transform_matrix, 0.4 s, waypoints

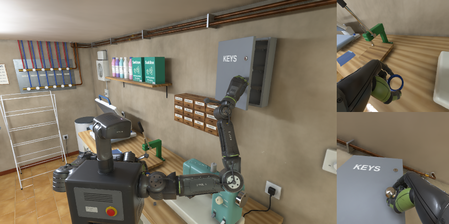R 344 -609 783, 83 -55 9, -18 -11 98, 7, tips 15 30 123, 16 59 124, 7 44 66, -10 41 59, -21 40 53. L 438 -69 139, 1 -35 -94, -100 -6 2, 28, tips 16 -17 124, 15 -76 125, 6 -45 63, -10 -43 56, -22 -42 51. Camera -643 -357 898, 95 12 -27, 12 -99 -1
right matrix: 0.526 -0.176 0.832 0.344 0.829 -0.113 -0.548 -0.609 0.191 0.978 0.086 0.783; gripper: 0.007; thumb: 0.015 0.030 0.123; index: 0.016 0.059 0.124; middle: 0.007 0.044 0.066; ring: -0.010 0.041 0.059; little: -0.021 0.040 0.053
left matrix: 0.066 -0.998 0.008 0.438 -0.935 -0.065 -0.347 -0.069 0.347 0.016 -0.938 0.139; gripper: 0.028; thumb: 0.016 -0.017 0.124; index: 0.015 -0.076 0.125; middle: 0.006 -0.045 0.063; ring: -0.010 -0.043 0.056; little: -0.022 -0.042 0.051

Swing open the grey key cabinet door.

right matrix: 0.700 -0.205 0.684 0.328 0.686 -0.070 -0.724 -0.524 0.196 0.976 0.091 0.784; gripper: 0.000; thumb: 0.018 0.056 0.114; index: 0.021 0.034 0.112; middle: 0.007 0.045 0.063; ring: -0.011 0.042 0.056; little: -0.021 0.042 0.051
left matrix: 0.131 -0.991 0.028 0.431 -0.924 -0.132 -0.359 -0.021 0.359 0.021 -0.933 0.227; gripper: 0.013; thumb: 0.017 -0.040 0.119; index: 0.018 -0.053 0.119; ring: -0.011 -0.042 0.056; little: -0.021 -0.041 0.051
